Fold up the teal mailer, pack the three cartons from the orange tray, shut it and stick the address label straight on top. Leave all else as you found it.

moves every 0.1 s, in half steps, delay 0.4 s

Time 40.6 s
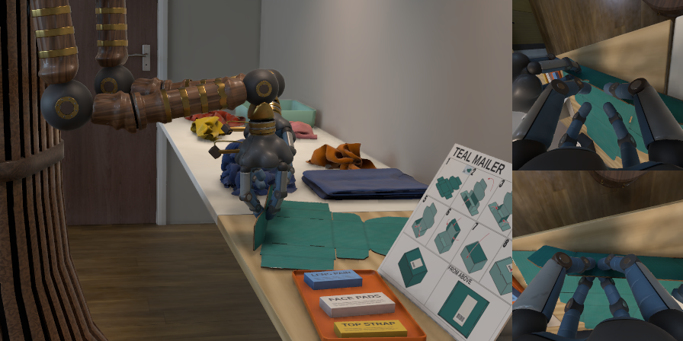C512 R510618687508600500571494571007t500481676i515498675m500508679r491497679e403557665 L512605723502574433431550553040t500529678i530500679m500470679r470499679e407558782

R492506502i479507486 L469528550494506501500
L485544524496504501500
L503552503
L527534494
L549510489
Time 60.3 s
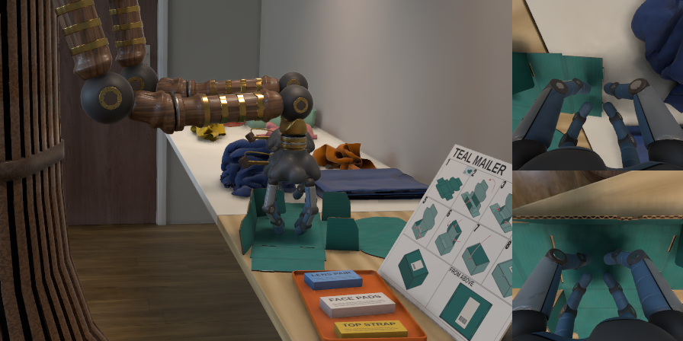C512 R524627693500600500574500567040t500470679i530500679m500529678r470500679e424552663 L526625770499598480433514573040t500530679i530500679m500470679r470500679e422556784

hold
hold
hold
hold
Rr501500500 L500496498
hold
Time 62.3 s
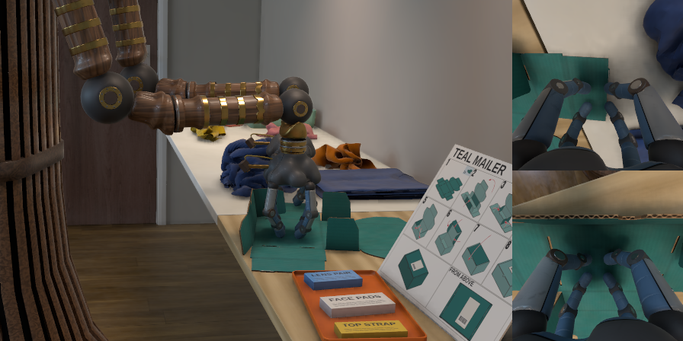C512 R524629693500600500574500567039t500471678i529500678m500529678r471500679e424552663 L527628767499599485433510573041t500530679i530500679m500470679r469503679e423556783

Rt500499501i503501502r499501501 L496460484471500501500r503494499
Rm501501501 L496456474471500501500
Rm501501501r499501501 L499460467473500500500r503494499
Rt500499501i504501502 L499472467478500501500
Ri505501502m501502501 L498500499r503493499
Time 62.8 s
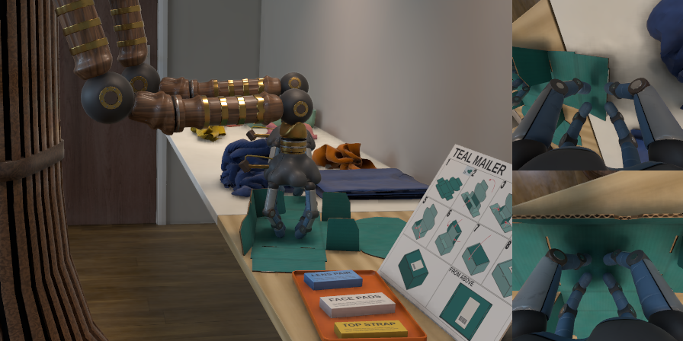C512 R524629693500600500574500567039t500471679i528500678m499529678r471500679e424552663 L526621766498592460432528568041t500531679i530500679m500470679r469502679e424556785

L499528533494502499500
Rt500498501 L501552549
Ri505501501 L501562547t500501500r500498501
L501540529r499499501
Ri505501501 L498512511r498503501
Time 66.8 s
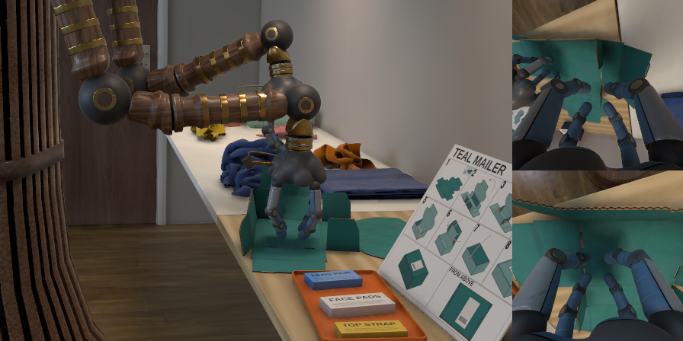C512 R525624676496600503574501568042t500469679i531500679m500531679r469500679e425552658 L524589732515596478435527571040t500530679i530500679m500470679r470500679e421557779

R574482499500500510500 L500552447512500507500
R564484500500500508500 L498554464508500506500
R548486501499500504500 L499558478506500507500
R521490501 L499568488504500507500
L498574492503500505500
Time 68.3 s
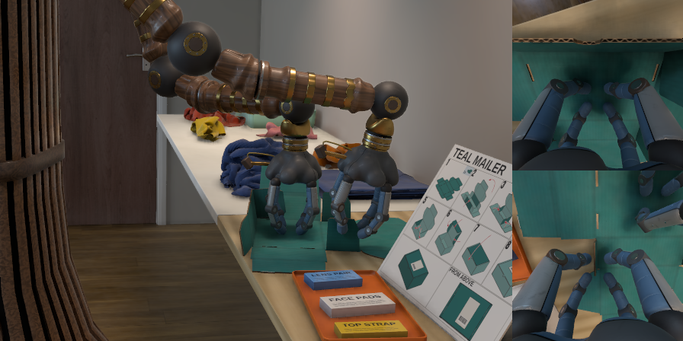C512 R557618668480598507573510568040t500470679i530500679m500530679r470500679e469525655 L525628701500600500432500573040t500530679i530500679m500471679r471500679e444550767

Lm499499500
Li499501500
R498496500 Li499501501m499498501
Lr500501501
R496496501
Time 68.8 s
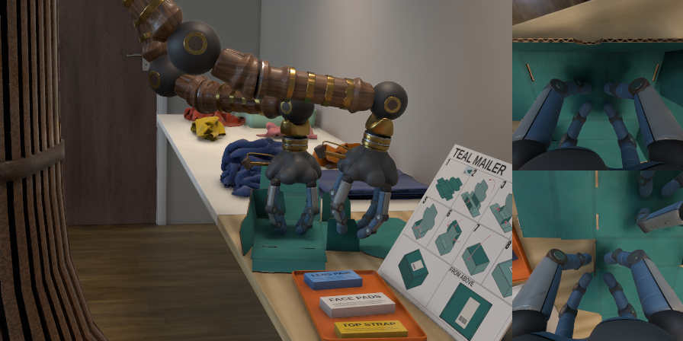C512 R556618668480598507573510568040t500470679i530500679m500530679r470500679e469525655 L525628701500600500432500573040t500530679i530500678m500471678r470500679e445549767

hold
R498498500
Rt500503500i497500500m500497500r503500500
R500498500502500501500t500506500i494500500m500494500r506500500
R501498498 Lr499500500
Rt500506500i494500500m500494500r506500500
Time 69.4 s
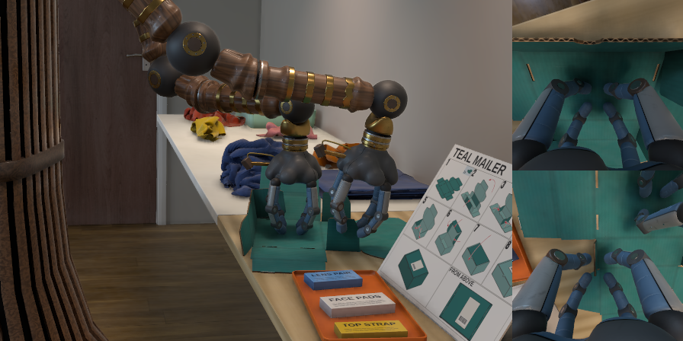C512 R556618668480598507573510568040t500470679i530500679m500530679r470500679e469525655 L525628701500600500432500573039t500529679i530500679m500470679r470500679e445549767

R500498500t500506500i494500500m500494500r506500500
R499498502t500506500i494500500m500494500r506500500 Lt500501500m500498501
Rt500506499i494500499m500493499r506500499
R497498503t500506499i494500499m500493499r506500499
Rt500506500i494500500m500494500r506500500 Lr500500501
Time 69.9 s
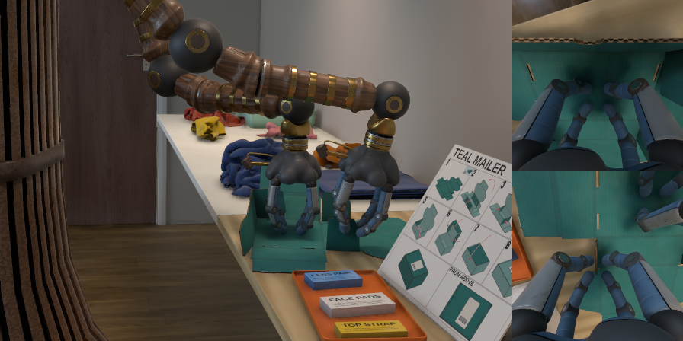C512 R557618667479597509573509568027t500478679i524500679m500524680r476500679e470524655 L525628701500600500432500573039t500529679i529500679m500470679r470500679e445549767

R499498502t500505500i495500500m500495500r505500500
R499498502t500499500i495500500m500494500r505500500 Li500500501
Rt500499499i499500499m499499499r506500499 L495512505m501498501
Rt500506497i492500496m499492496r507500496 L495514505
R490494502499500494500t500513494i486500491m499485491r514500491
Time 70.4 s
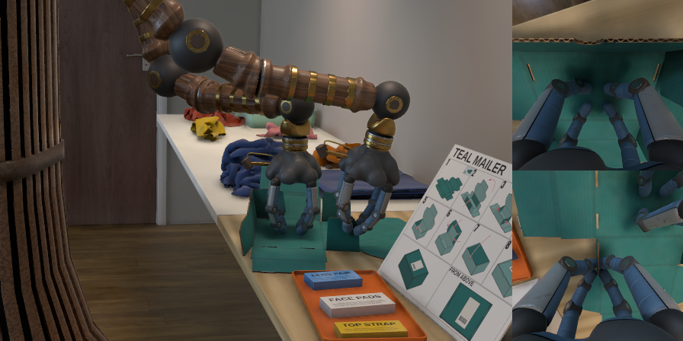C512 R557618668479597509573509568009t500486679i516500679m500515680r485500679e470524655 L525628701500600500432500573040t500530679i529500679m500470679r470500679e444549767

R480486503499500486500t500517491i478499487m499478486r520501486
R469480501499500480500e421566477 Li500499500
R463480500501500477500t500514492i480498488
R455484500500500475500
R448488504499502471500
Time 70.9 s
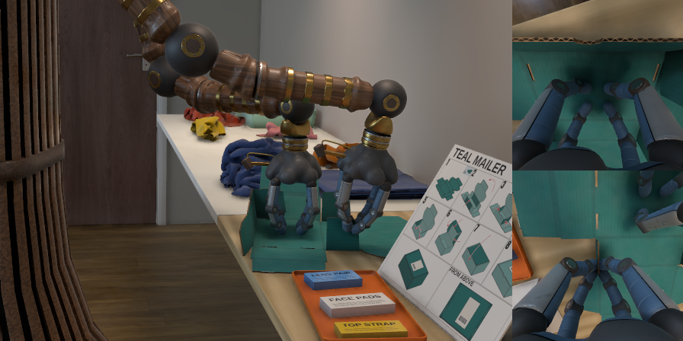C512 R556617668483598508573508568005t500488678i513501679m501513679r488500679e468526655 L525628701500600500432500573040t500530679i530500679m500470679r471500679e444549767

R444492505499500467500 L497514505r498499501
R442500505499500467500 Lt500499500m498497502r497499501
R442510505499500467500i481496487 Lm497496502r496499501
R440520506499500467500 Lm496496502
R442528505499500467500 Li501499501r496499501
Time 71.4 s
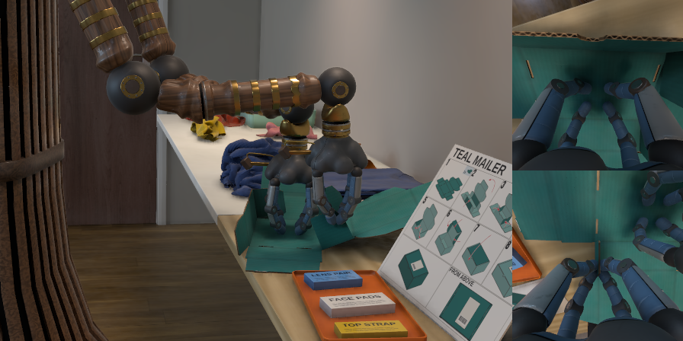C512 R546613668509599507573488567003t500489678i512502679m501512679r489500678e439545652 L525628701500600500432500573040t500531679i529501678m502471678r472500678e444549767

R448536506499500469500
R458540504500500473500t500512493i481494488r517501490 Lt500499501i501499501m495496502r496500502
R474536502499498486500t500512492i480498488r518500489
R490530502 Lt500499501m495496502
Lm496496502
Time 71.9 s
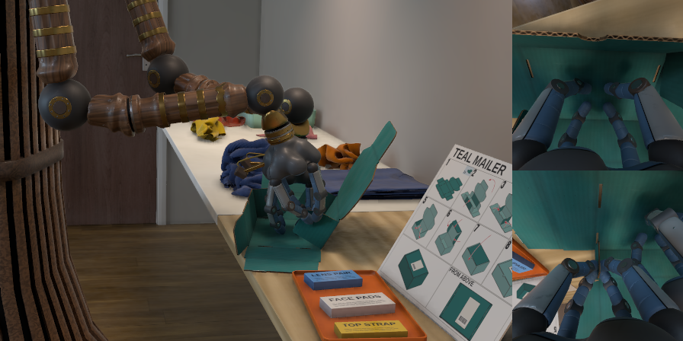C512 R533614669542590506565465567002t500490678i512502678m501512678r489500677e403557663 L525628701500600500432500573040t500530679i529500678m502471678r471500678e445549766

Li502500501
hold
hold
R499522502499500496500 Lr497501501
R492526502500500490500 Lm496495502
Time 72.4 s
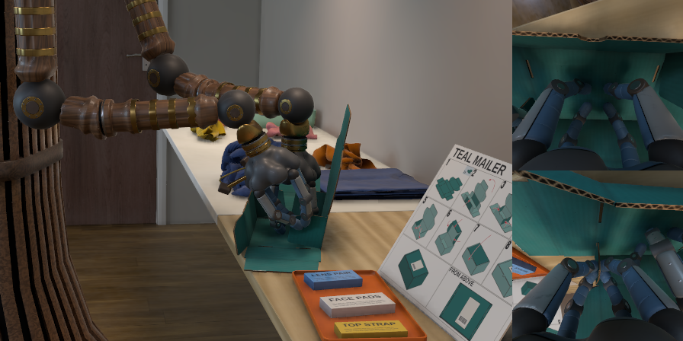C512 R528617669552585505561459568002t500490677i512502678m501512678r490500677e388557669 L525628701500600501432499573039t500529679i529500679m500471679r470499679e445549766

R488528503499500488500
R492526502500500490500e472498519 Lr497501501
R496522501499500494500
R500518502 Lt500500499i503500501r498502501
hold
hold
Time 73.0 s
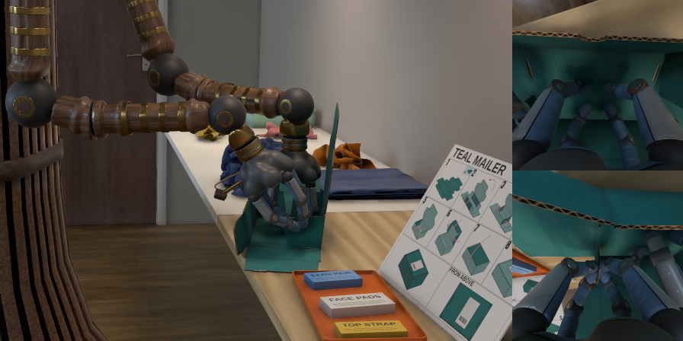C512 R527618669558581505558455568002t500490677i512502678m501512678r490500677e382557672 L525628701500600501432499573039t500529679i529500679m500470679r470499679e446549766

L496470511500502498500t500501500m497495503
L494426518501502494500i502499502
R500512502 L494400518500502492500i499500500m502501500r501499500
L491400523499504494500m503504498
L495406538494504493500i498500499m503504498r502499499
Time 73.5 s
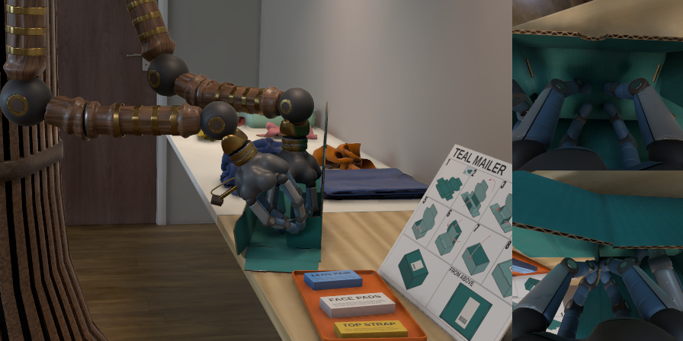C512 R526619669561579504556453568002t500490677i512502678m501512678r490500677e380557674 L525628701500600500432500573039t500529678i530501678m499471678r470501679e445549766

L497420556490504494500
L498444579482504494500
L502464596476504495500
L504478606474502496500
L504488606473502498500
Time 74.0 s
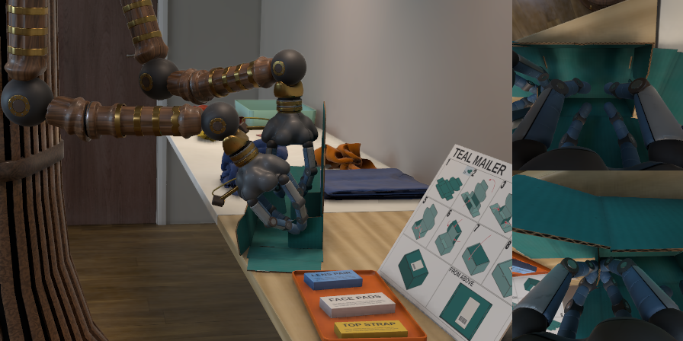C512 R526619669561579504556453568002t500490677i512502678m501512678r490500677e380557674 L524605707507600497435506575041t500530679i531500679m499469680r469500679e438552771

L504498606476502502500
L506504605479502505500
L508508603479502509500
L508510603478502509500
L508512603478502509500
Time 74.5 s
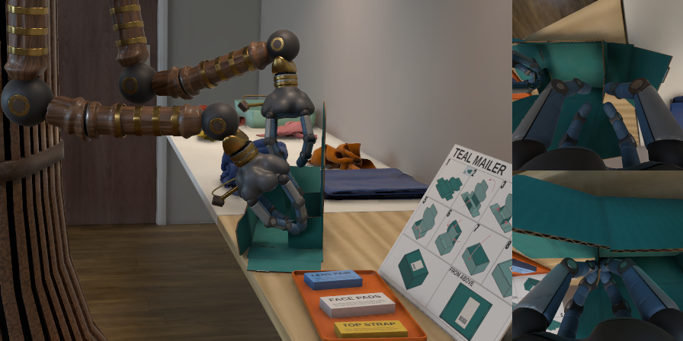C512 R526619669561579504556453568002t500490678i512502678m501512678r490500677e380557674 L526595732510596475438526574041t500530679i530500679m500470679r470500679e423556780

L506510595481500508500
L503506559489500505500
hold
hold
hold
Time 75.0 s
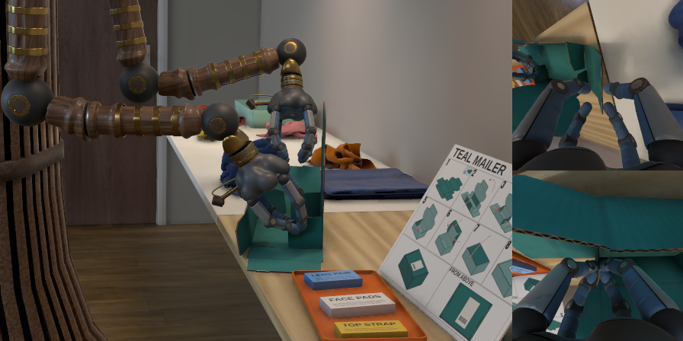C512 R526619669561579504556453568002t500490678i512502678m501512678r490500677e380557674 L528597760503589454437537568041t500530679i530500679m500470679r470500679e424556785

hold
hold
hold
L498500500
hold
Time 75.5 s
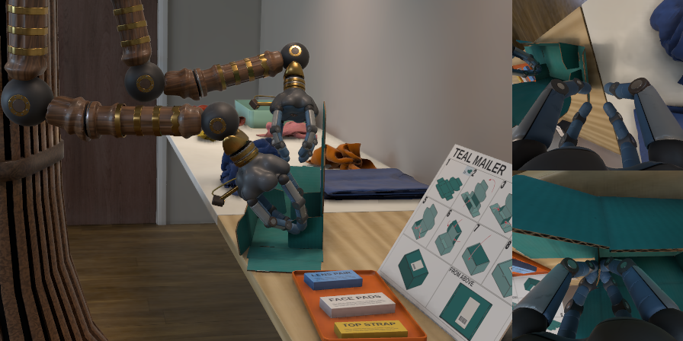C512 R526619669561579504556453568002t500490677i512502678m501512678r490500677e380557674 L529598767501586450436539566041t500530679i530500679m500470679r470500679e427556787

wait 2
L496546499487500507500
L493584496474500512500
L493558471471498509500
L495512446478498503500
L494496440486500501500
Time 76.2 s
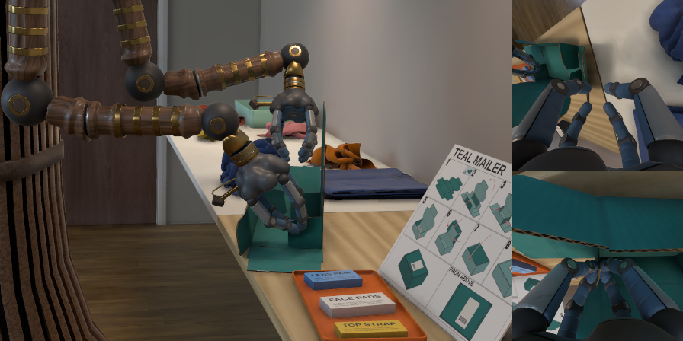C512 R526619669561579504556453568002t500490678i512502678m501512678r490500677e380557674 L529599767500586449436539566041t500530679i530500679m500470679r470500679e427556787

L494498446492500500500
L495490446494500499500
L496480439492500500500
L496486437490500500500
L495500442488500501500
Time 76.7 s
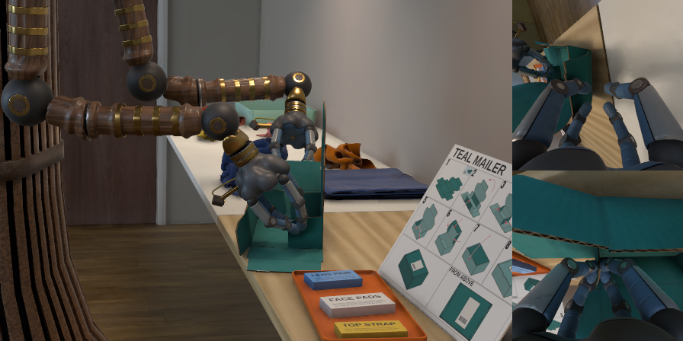C512 R526619669561579504556453568002t500490677i512502678m501512678r490500677e380557674 L527609756495574433433547557041t500530679i530500679m500470679r470500679e428555787

L494512450484500500500
L497518460482498500500
L496514466486500501500
L497508468490500500500
L497506470492500500500
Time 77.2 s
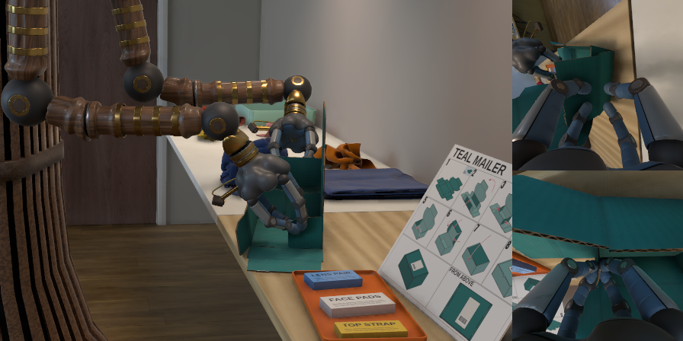C512 R526619669561579504556453568002t500490677i512502678m501512678r490500677e380557674 L526607740494567426433552553040t500530679i530500679m500471679r470500679e426556785

L496508474
L496516482502500500500m501498501
L496526491506500499500m502496501
L497532495508500500500i501499500m501497501
L497532497508500500500m499498501
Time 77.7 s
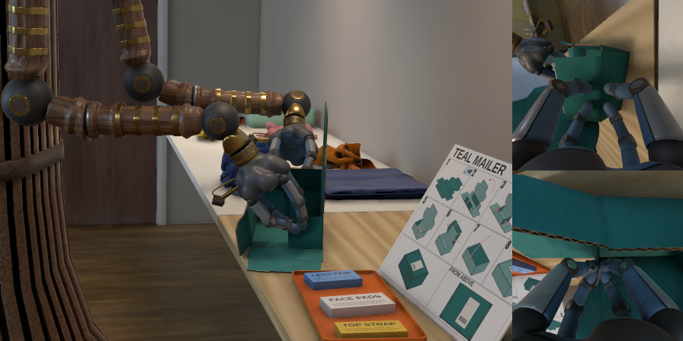C512 R527619669561579504556453568002t500490677i512502678m501512678r489500677e380557674 L526610732494558419432557546038t500530679i529501678m499472678r470500679e426556785

L497526497508500500500i498503499m497500501
L497520495510500500500i496505499
L496506491522500499500i494506499m495504500
L495494489534500498500i493507498m494505499
L495492487539500499500i493507498m493505499
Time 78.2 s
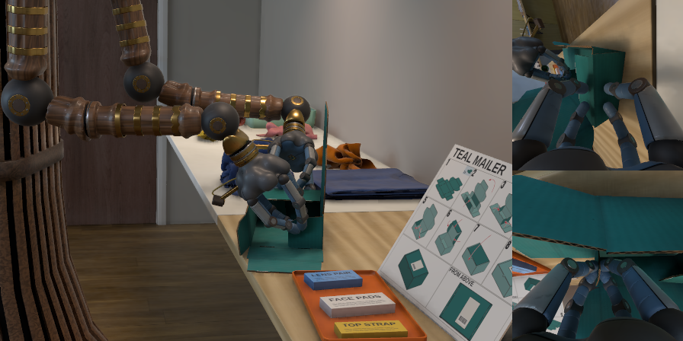C512 R526619669561579504556453568002t500490677i512502678m501512678r489500677e380557674 L526615730494561421433556548044t500530679i534495680m505467679r470500679e427556784

L497494488541500499500i494508499m493505499
L498498490540500497500i495507499m494504499r501498500
L498502492538500497500i496506499m495504498
L498508492539500499500r502498500
L498512492539500499500m497502499
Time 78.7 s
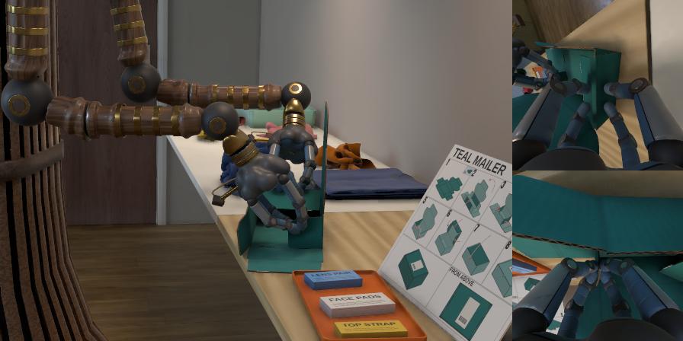C512 R526619669561579504556453568002t500490677i512502678m501512678r489500677e380557674 L525614729495578437433544560042t500530679i530498679m501469680r469501679e425556783

L499518494538500497500
L497524495540500497500i498504500
L497530497540500497500t500499500i498504500
L498536499536500498500m497502500r501499499
L496530501525500500500
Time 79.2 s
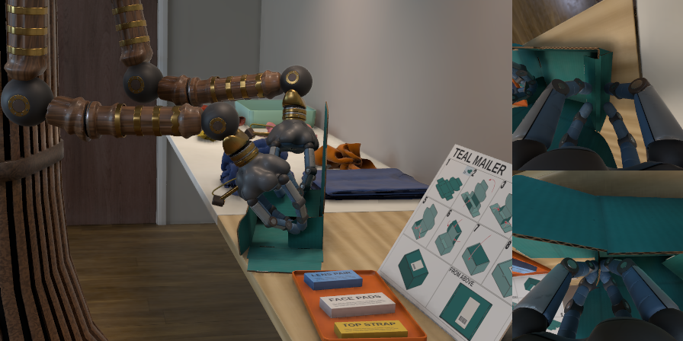C512 R526619669561579504556453568002t500490677i512502678m501512678r489500677e380557674 L525615727497595468434523572039t500530679i528501678m499471678r470500679e427556780

Rm500479487 Lt500498500i495506498r502497499
Li494507498
Lr503496499
Lt500500499i497508497m494502498r500496499
L497510505498500500500t500507499i503508497m493495498r493496499
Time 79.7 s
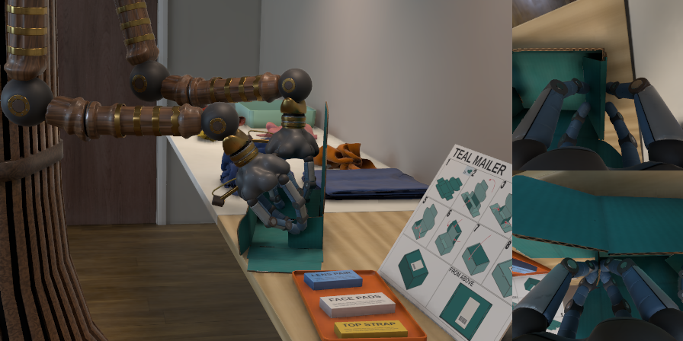C512 R526619669561579504556453568002t500490677i512502678m501512678r489500677e380557674 L525620725499600494435504576043t500531679i532498680m502468680r469502679e432554776

L499502502492500500500t500514499i510509498m493488499r485495499
L499498504483500498500t500521499i518509499m493480499r478495499
L498498509477500497500i521506499m497478499r478497499
L498498509473500498500t500507500i518503499m503488500r488501500
L498498509469500497500i512502499m505497501r498503501
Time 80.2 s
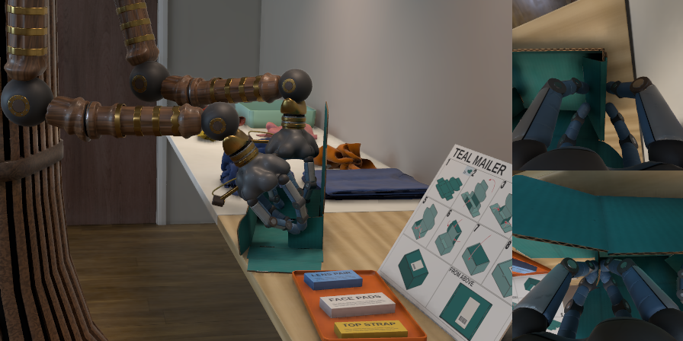C512 R527619669561579504556453568002t500490677i512502678m501512678r490500677e380557674 L525620725499600491435506576050t500535679i534499678m500466678r466501678e432554776

L498496509466500496500i507501500r503503501
L496496511465500498500i502500501r504502501
L499496513463502500500i499500502
L500498510463502500500i496499501m500501500
L500498510463502500500i494498501
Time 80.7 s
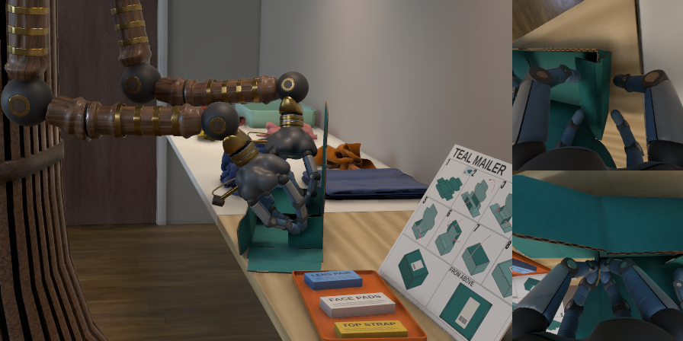C512 R527619669561579504556453568002t500490677i512502678m501512678r489500677e380557674 L525620726501594466435526571086t500552678i559506677m499446678r445499678e426556779

L499498515466502502500i493497500
L500496518467502501500i493496500
L500494527469500501500i493497500
L496490536476500502500i494498500
L488484544484502500500i495499500
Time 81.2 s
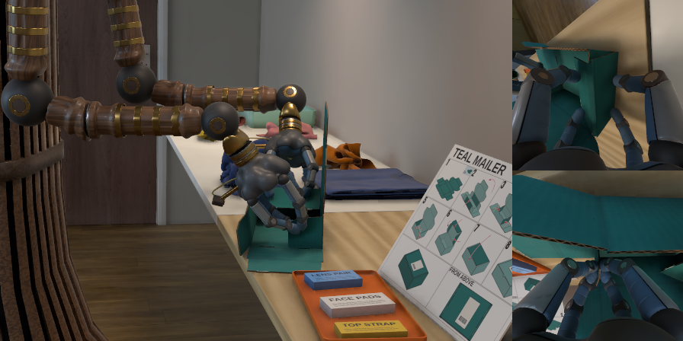C512 R526619669561579504556453568002t500490677i512502678m501512678r489500677e380557674 L525618727499577436436548559085t500552678i558504679m500448678r448500679e422556782

L457484537i496500500
L423486524501500498500
L405492506509500494500i501501500
L407498491511500495500i502501500
L442500489508500498500i503501500e443500485
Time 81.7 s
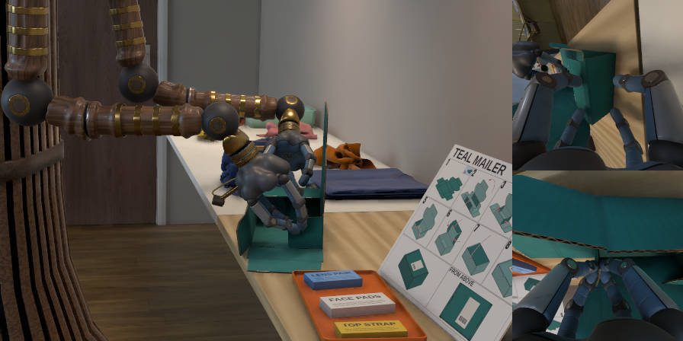C512 R527619669561579504556453568002t500490677i512502678m501512678r489500677e380557674 L523615736498561421436560548084t500552678i550499679m500448678r448500679e423556784

hold
hold
hold
L498500476514498499500t500498500i497500500m500502500r502500500
L497500453528498498500t500493500i491500500m500508500r508500500
